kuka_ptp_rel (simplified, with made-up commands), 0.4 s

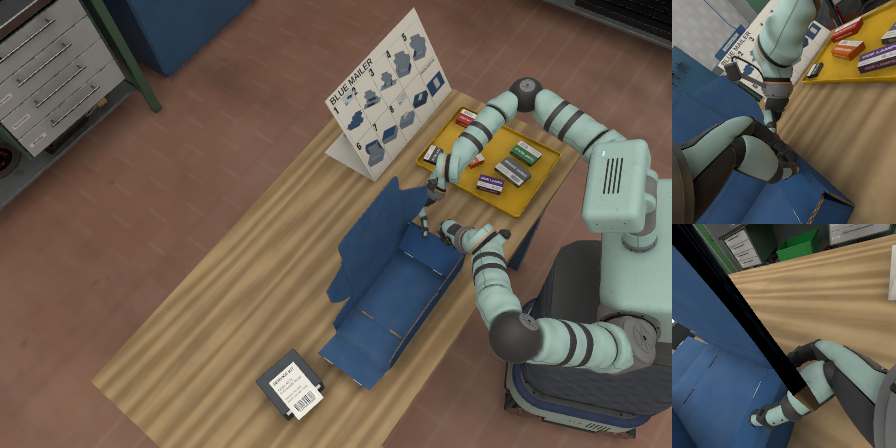R joints 98 63 -80 102 95 -35 117, 607 -30 58, -13 89 -44, 85 -13 -50, 70, tips 18 -2 105, 18 81 105, 4 81 105. L joints 143 53 -112 121 81 -42 85, 506 -8 101, 6 -4 -100, -77 64 -7, 0, tips 13 -29 105, 17 -42 105, 4 -42 105. Torso joints 107. Base. Camera 497 679 1423, 20 -45 -87, -96 -25 -10

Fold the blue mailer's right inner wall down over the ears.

R: GRIP(55.6)
L: PTP_REL {A1 -4.63, A2 5.12, A3 2.57, A4 -3.51, A5 19.95, A6 10.13, A7 -47.99}
L: GRIP(49.3)
L: SET_thumb({thumb_x 0.0, thumb_y 23.1, thumb_z -0.4})
L: SET_index({index_x 0.1, index_y -25.2, index_z -0.2})
L: SET_middle({middle_x 0.0, middle_y -23.2, middle_z 0.0})
